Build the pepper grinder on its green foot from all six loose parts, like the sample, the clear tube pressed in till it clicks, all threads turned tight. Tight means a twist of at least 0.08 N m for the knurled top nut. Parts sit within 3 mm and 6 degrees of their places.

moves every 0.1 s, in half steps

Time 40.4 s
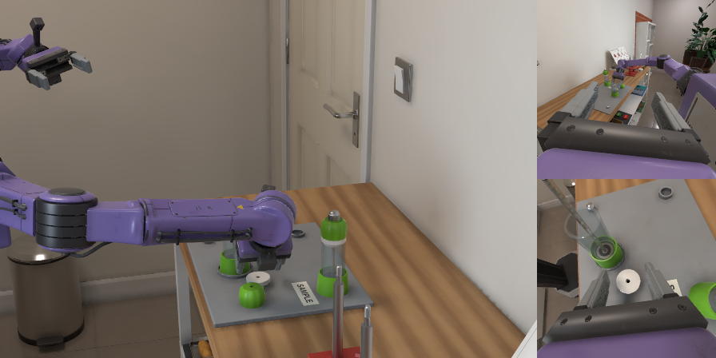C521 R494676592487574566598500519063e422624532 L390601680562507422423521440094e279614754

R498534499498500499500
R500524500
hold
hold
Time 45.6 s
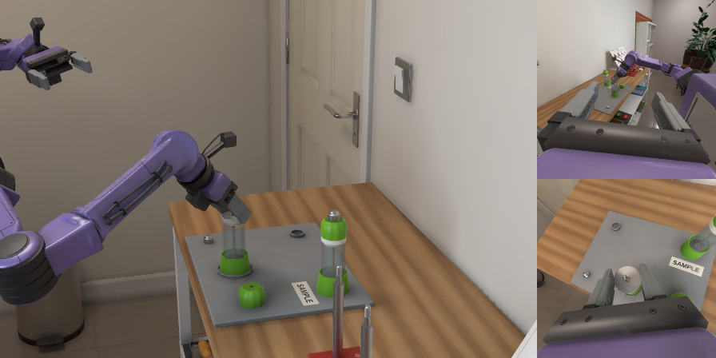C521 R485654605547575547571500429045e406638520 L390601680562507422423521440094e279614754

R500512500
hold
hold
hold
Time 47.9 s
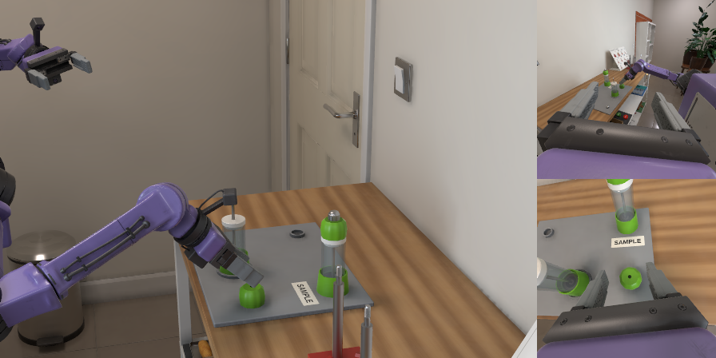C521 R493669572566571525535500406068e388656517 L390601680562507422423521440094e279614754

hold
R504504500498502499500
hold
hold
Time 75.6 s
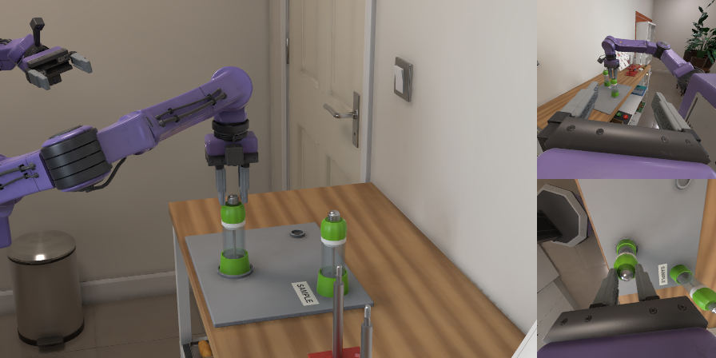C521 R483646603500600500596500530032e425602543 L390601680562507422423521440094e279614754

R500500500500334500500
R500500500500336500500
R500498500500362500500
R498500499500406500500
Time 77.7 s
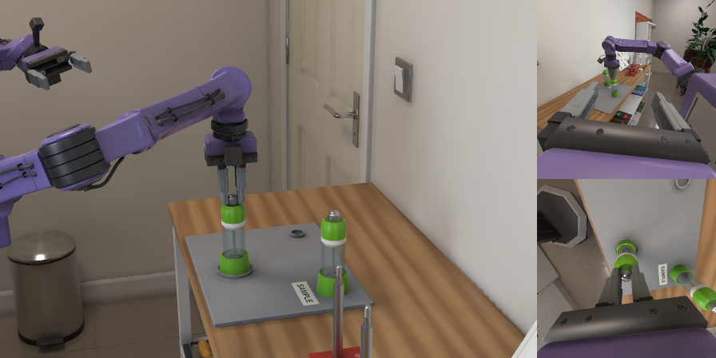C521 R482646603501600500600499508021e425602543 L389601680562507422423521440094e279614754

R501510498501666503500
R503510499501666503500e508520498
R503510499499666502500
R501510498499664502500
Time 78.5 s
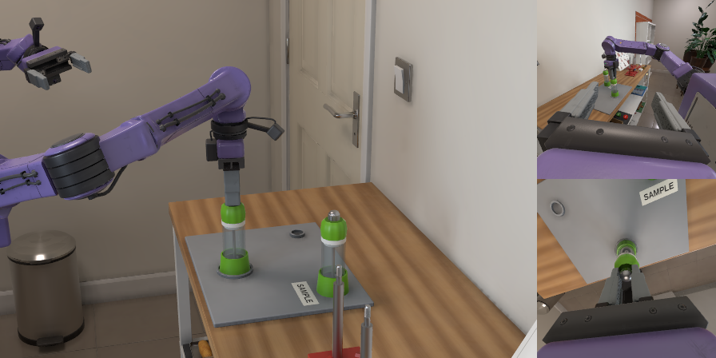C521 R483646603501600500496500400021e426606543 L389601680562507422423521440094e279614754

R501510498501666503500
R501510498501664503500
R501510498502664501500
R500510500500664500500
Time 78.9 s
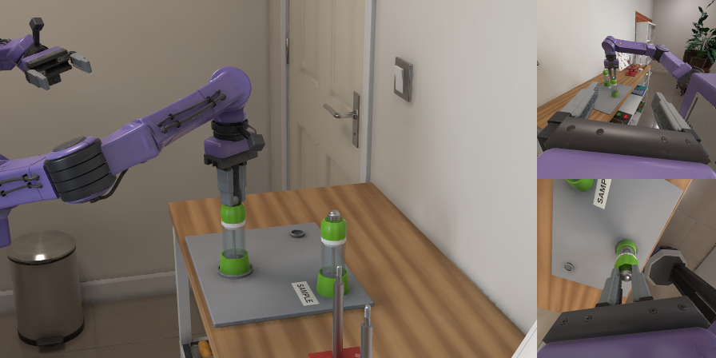C521 R483646603501600500423501436021e427607543 L389601680562507422423521440094e279614754

R500510500499666502500
R500510500499666502500
R501512498501666503500
R501512498502666501500
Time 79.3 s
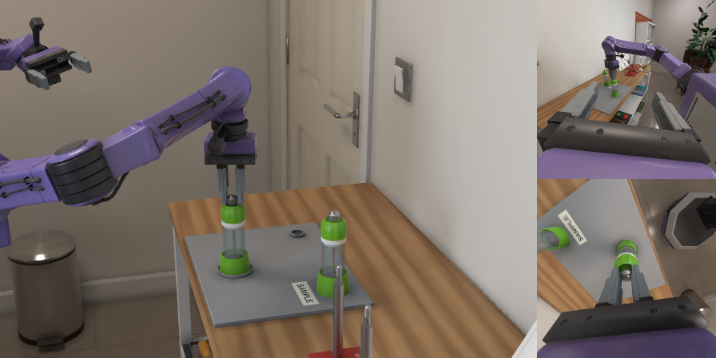C521 R483646603501600500401501515021e427608543 L389601680562507422423521440094e279614754

R501512498502666501500
R501512498502666501500
R500508500501640503500
R502504501501594503500
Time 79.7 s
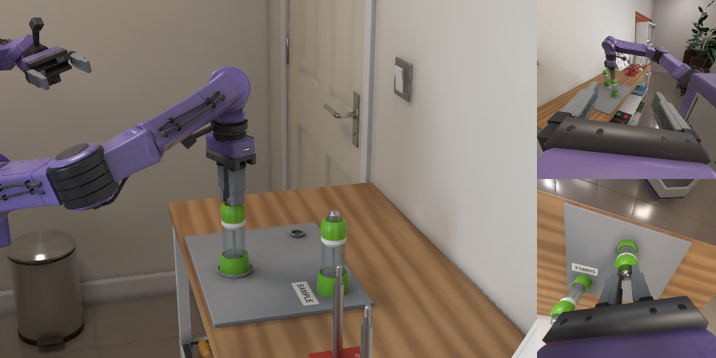C521 R482646603501600500442500582021e428610542 L389601680562507422423521440094e279614754

R502500501
hold
R500500500
hold
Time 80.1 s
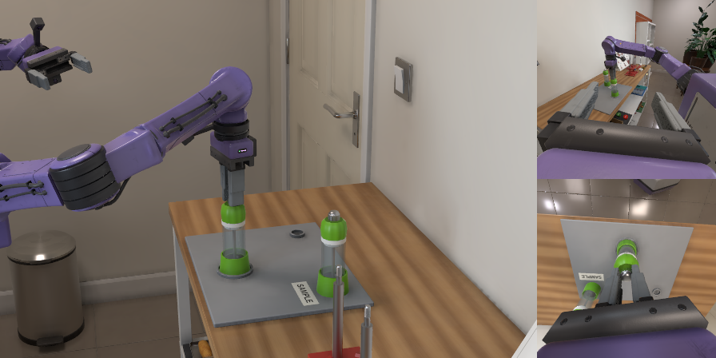C521 R483646603500600500454500589021e428610543 L390601680562507422423521440094e279614754

R498500499500502500500
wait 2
R500500500
R500500500500500500511
hold
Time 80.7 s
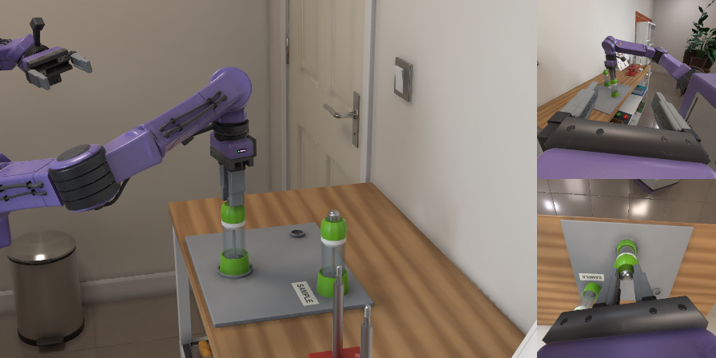C521 R483646603500600500455500589032e428610542 L390601680562507422423521440094e279614754

hold
hold
R500496500500474500500
R500492500500428500500
R500486500500382500500
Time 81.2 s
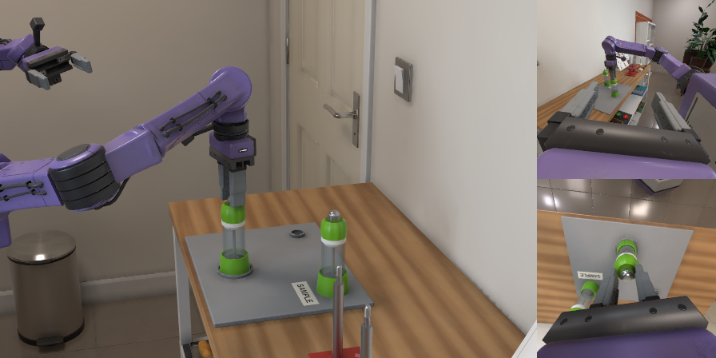C521 R483646603500600500446500584032e428610543 L390601680562507422423521440094e279614754

R500482500500352500500
R500484500500340500500
R500488500500334500500
R500494500500334500500
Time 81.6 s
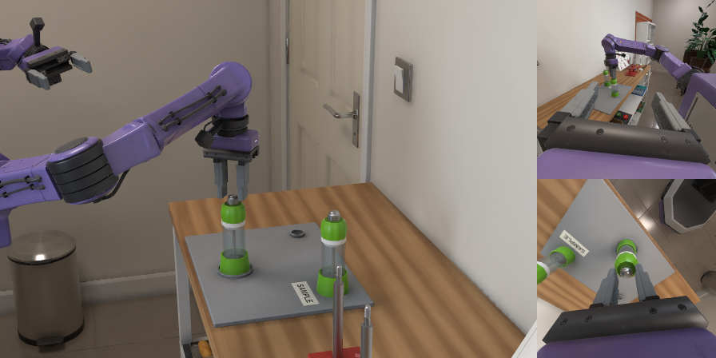C521 R483644603500600500403500522032e427607543 L390601680562507422423521440094e279614754

R500498500500332500500e497494501
R500498500500332500500
R500500500500332500500
R500500500500332500500
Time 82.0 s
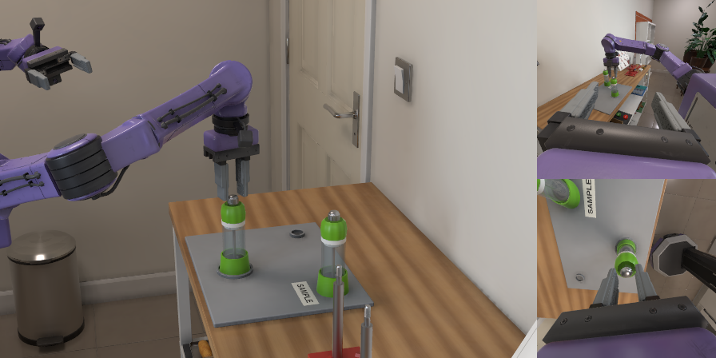C521 R483644603500600500420500440032e427606543 L390601680562507422423521440094e279614754

R500500500501332498500
R500500500501332498500
R500500500501332498500
R500500500500332500500
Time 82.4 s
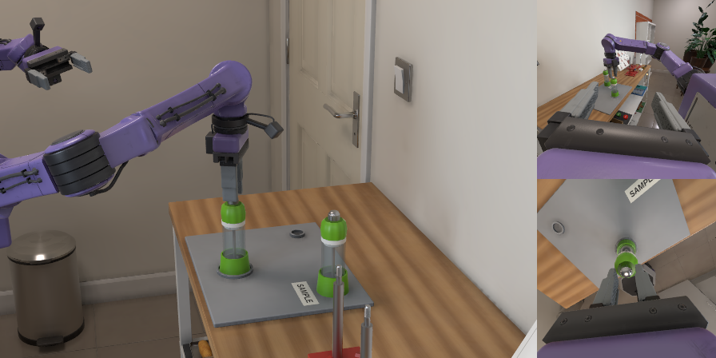C521 R483644603500600500493500400032e426604543 L390601680562507422423521440094e279614754

R500500500500332500500
R500500500500332500488
R500500500500332500500
R500500500500332500500
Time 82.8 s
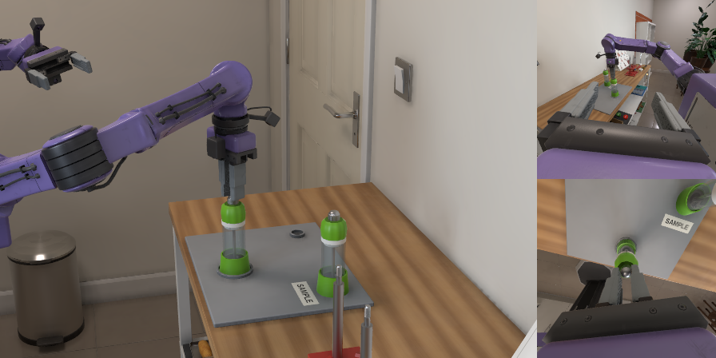C521 R483644603500600500572500430020e425602544 L390601680562507422423521440094e279614754

R498498499500334500500
R500502500500358500500
R500506500500404500500
R500512500
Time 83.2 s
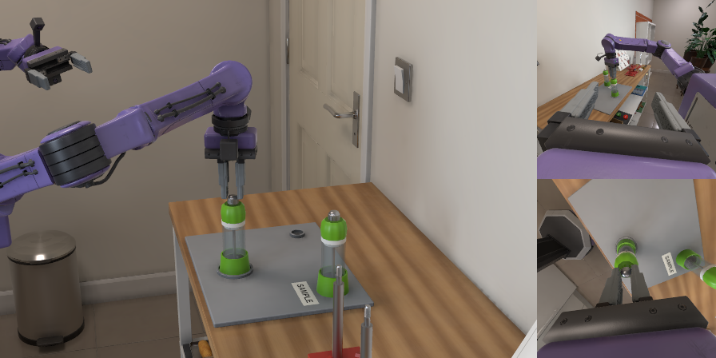C521 R483644603500600500600500499020e425601544 L390601680562507422423521440094e279614754

R500516500
R500518500500494500497
R501516498500500500509
R501512498
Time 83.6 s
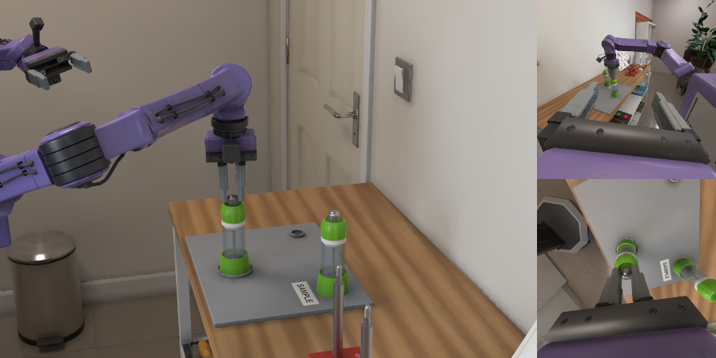C521 R483645603500600500600500508021e425601544 L389601680562507422423521440094e279614754

hold
hold
hold
hold
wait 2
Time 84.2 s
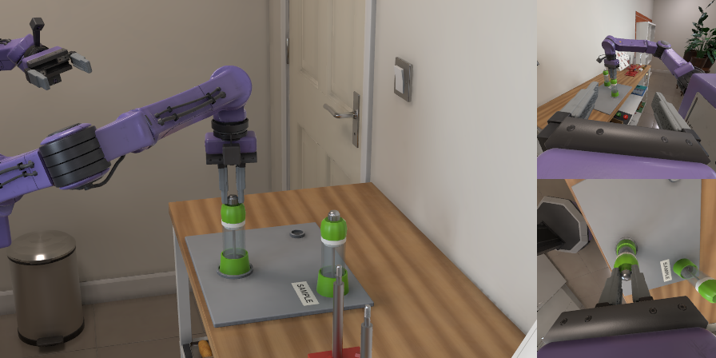C521 R483646603500600500600500508020e425602543 L390601680562507422423521440094e279614754

R500502500500500500511
hold
hold
hold
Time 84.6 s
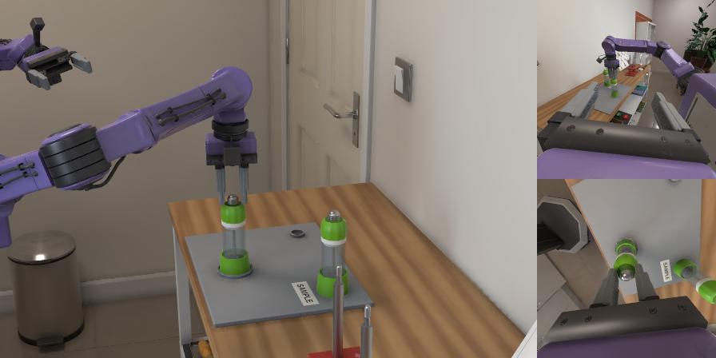C521 R483646603500600500600500508031e425602543 L390601680562507422423521440094e279614754

R500496500500524500500
R500492500500566500500
R500488500500584500500
R500484500500570500500
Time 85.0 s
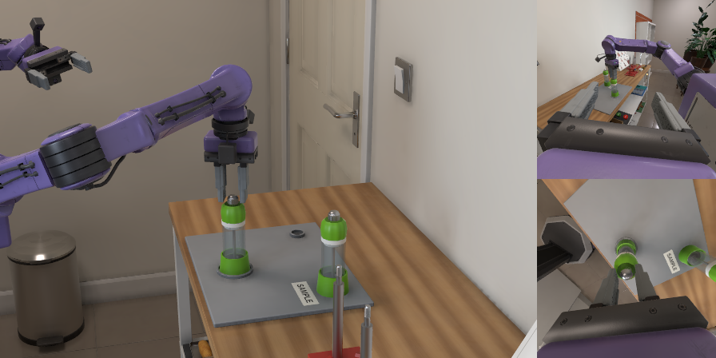C521 R483645603500600500598500480031e425602543 L390601680562507422423521440094e279614754

R500486500
hold
R498494499500504500488
hold
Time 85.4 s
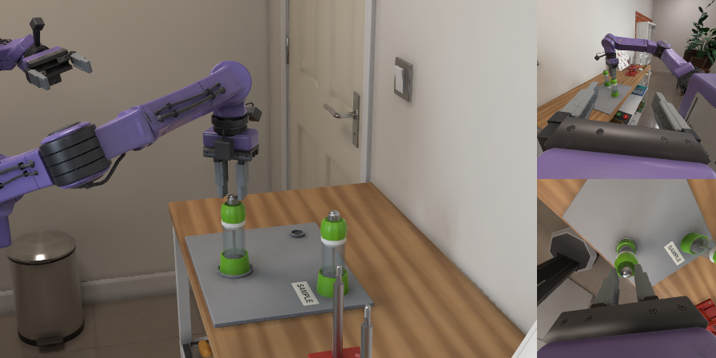C521 R483644603500600500595500469019e425601544 L390601680562507422423521440094e279614754

hold
R500500500
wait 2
R500502500
R500506500
R500512500
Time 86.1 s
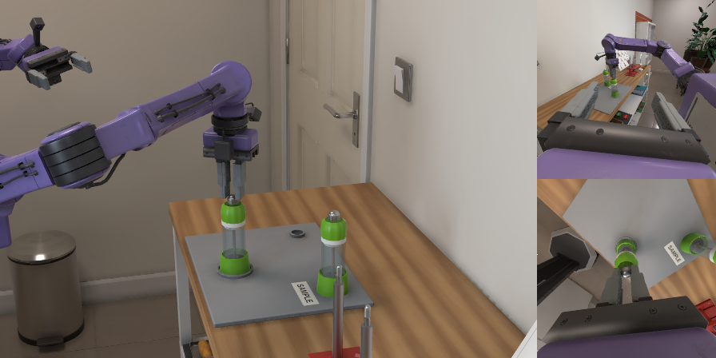C521 R483644603500600500595500469019e425601544 L390601680562507422423521440094e279614754

R500516500
R500518500
hold
hold
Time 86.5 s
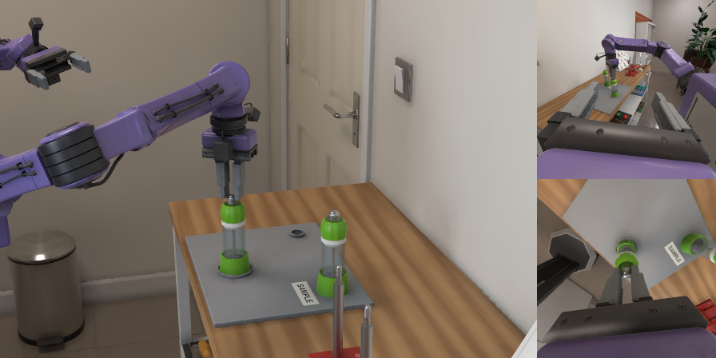C521 R482644604501600500595499469019e425601543 L389601680562507422423521440094e279614754

hold
R504518497501500503481
hold
hold
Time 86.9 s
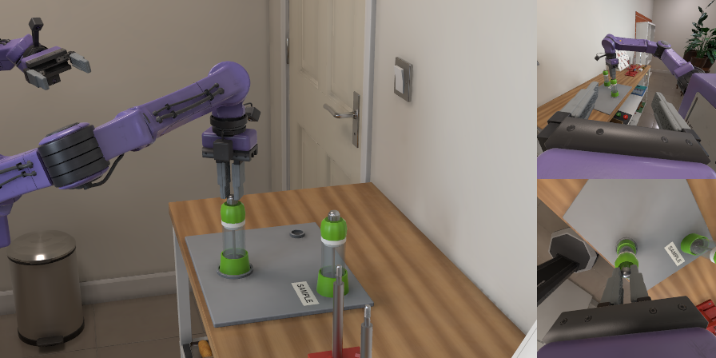C521 R482644604501600501595499469017e425602543 L389601680562507422423521440094e279614754

hold
R501518498499508502500
R501520498499544502500
R501522498499588502500
R504524497499626502500e506520497
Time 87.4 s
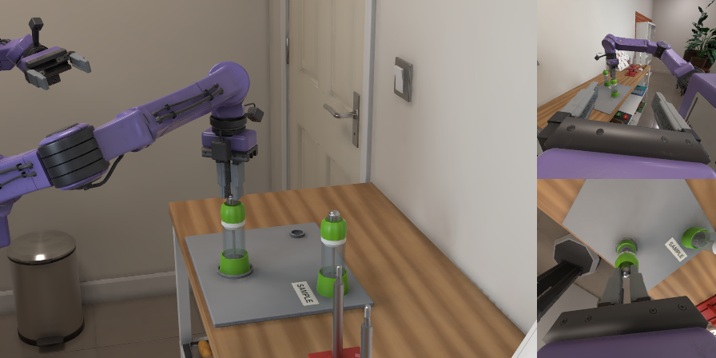C521 R482644604501600501589499455016e425602543 L389601680562507422423521440094e279614754

R504524497500646504500e508522498
R504526497500654504500
R504528497500656504500
R504528497501656503500
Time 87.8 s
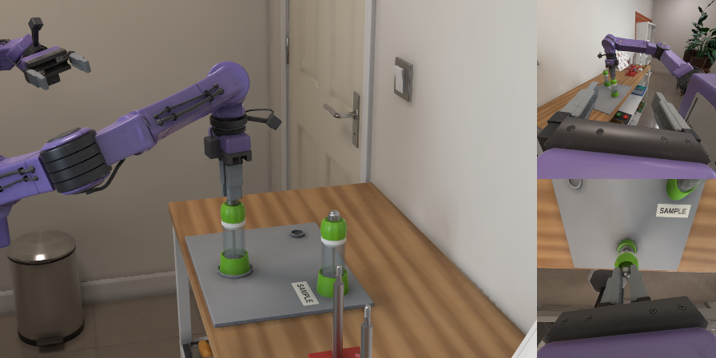C521 R482644604501600501534500406016e426604543 L389601680562507422423521440094e279614754

R504530497501656503500
R504532497501656503500
R504532497500656504500
R504532497500658504500
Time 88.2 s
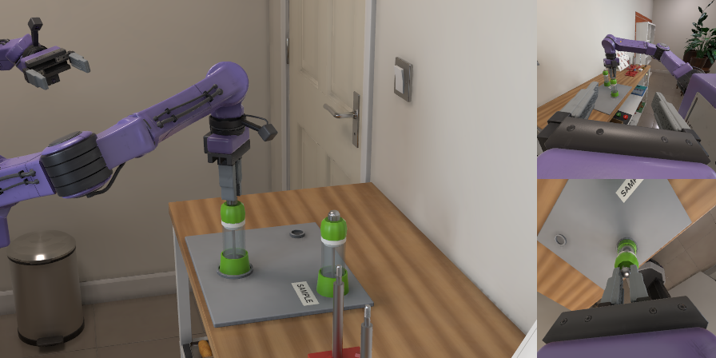C521 R482644604502600501457501410016e426605543 L389601680562507422423521440094e279614754

R504532497500658504500
R505532496500658504500
R505532496500656504500
R505532496500658504500
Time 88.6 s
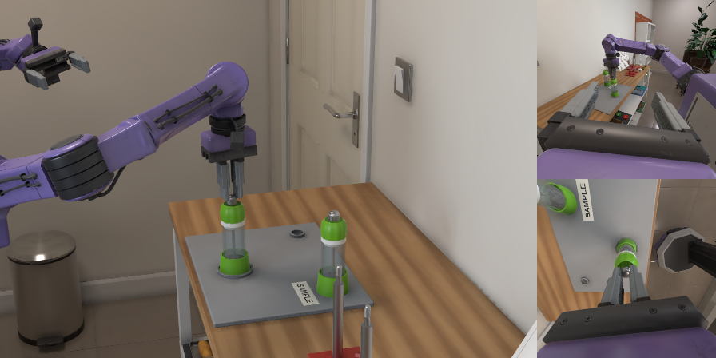C521 R482644604502600501405502468016e426607543 L389601680562507422423521440094e279614754

R505532496500656504500
R505534496500644504500
R505534496500628504500
R504534497500604504500
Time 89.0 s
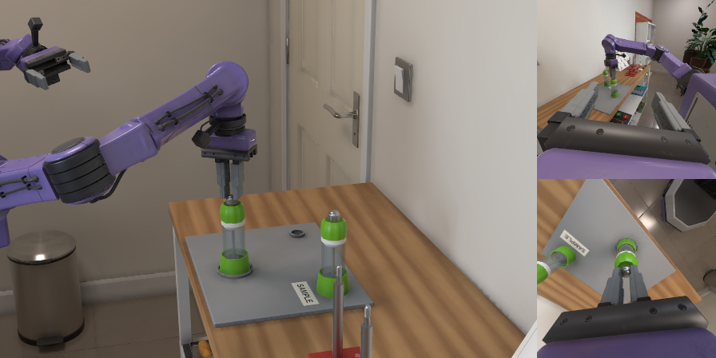C521 R482644604502600501409501541017e427608543 L389601680562507422423521440094e279614754

R505532496500582504500
R504528497500554504500
R504522497
R504520497
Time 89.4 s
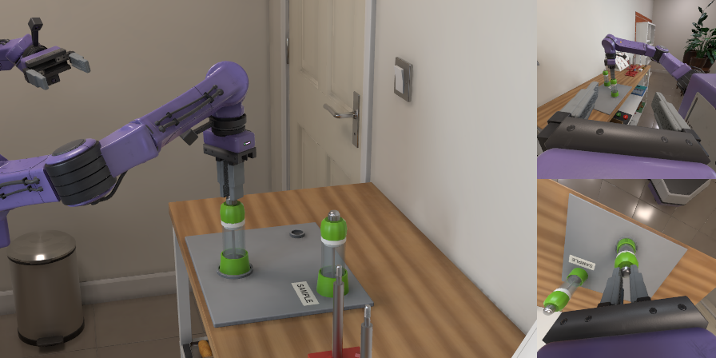C521 R482644604502600501428501570016e427608543 L389601680562507422423521440094e279614754

hold
hold
hold
R502512497498502503510
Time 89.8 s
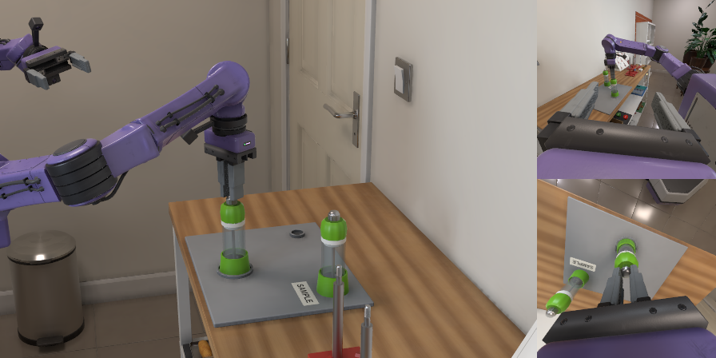C521 R482644604501600501430500571016e427608543 L389601680562507422423521440094e279614754

R502504497498502503503
R504500497
R500488500500500500526
R497476501
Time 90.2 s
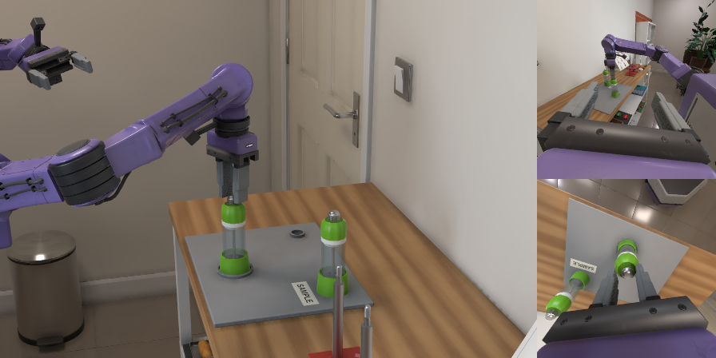C521 R483645603499600500430500572033e427608543 L390601680562507422423521440094e279614754

R497462501501500498526
R500440500500500500500
R502424501500500500508
R500418500
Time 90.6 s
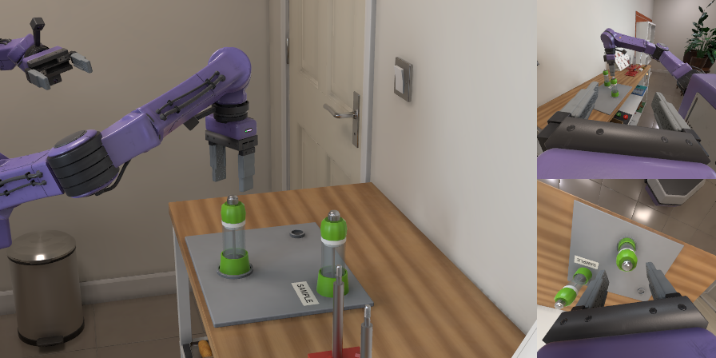C521 R483636603500600500430500572067e427605545 L390601680562507422423521440094e279614754

R499422502500500500504
R498438499
R500456500
R501474498
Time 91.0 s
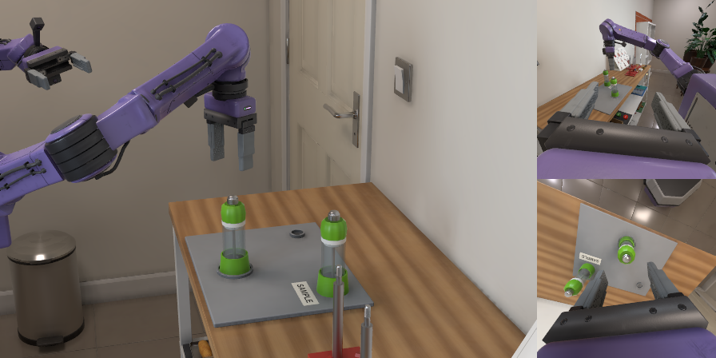C521 R483626603500600500430500572071e426600547 L390601680562507422423521440094e279614754

hold
hold
hold
hold
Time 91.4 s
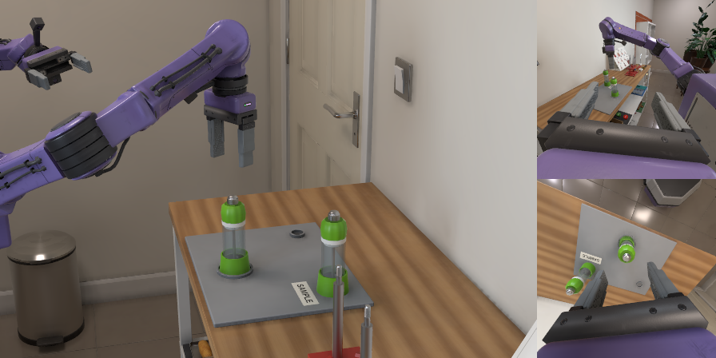C521 R483625603500600500430500571071e426599548 L390601680562507422423521440094e279614754

hold
hold
hold
hold
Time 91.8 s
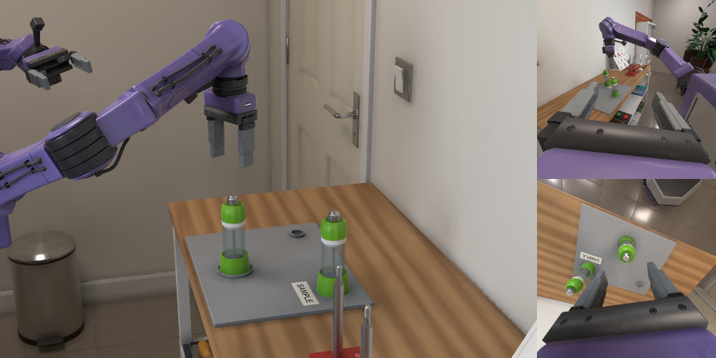C521 R483625603500600500430500571071e426599548 L390601680562507422423521440094e279614754

hold
hold
hold
hold
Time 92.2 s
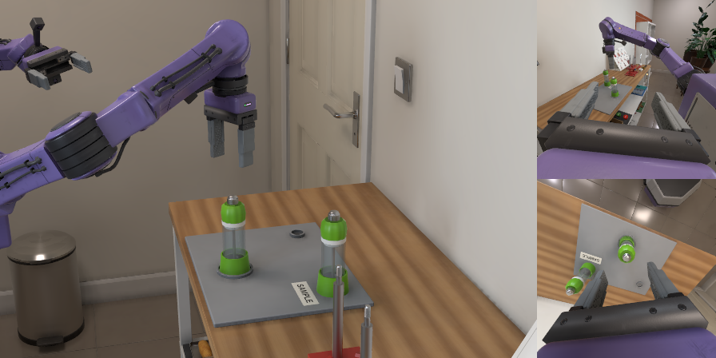C521 R483625603500600500430500571071e426599548 L390601680562507422423521440094e279614754

done
